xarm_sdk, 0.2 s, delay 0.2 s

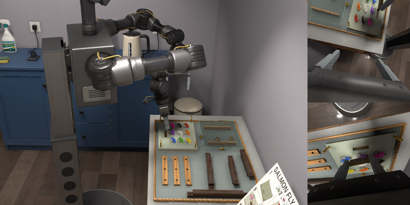R 390 -100 909, 18 -9 -98, 22 98 -5, 59. L 527 149 973, -12 -43 -90, -96 27 0, 110. Base. Camera -81 -1517 1850, 24 84 -48, 96 -26 1
right.set_servo_cartesian([389.7, -100.2, 909.3, -177.3, 11.4, 168.0])
right.set_gripper_position(455)
left.set_servo_cartesian([526.9, 149.0, 972.7, -180.0, -26.3, -105.4])
left.set_gripper_position(850)
base.move(0.0, 0.0, 0.0)

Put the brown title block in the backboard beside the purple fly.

right.set_servo_cartesian([378.2, -89.2, 871.6, -177.6, 11.8, 164.5])
right.set_gripper_position(380)
left.set_servo_cartesian([527.6, 148.2, 972.5, -180.0, -26.3, -105.4])
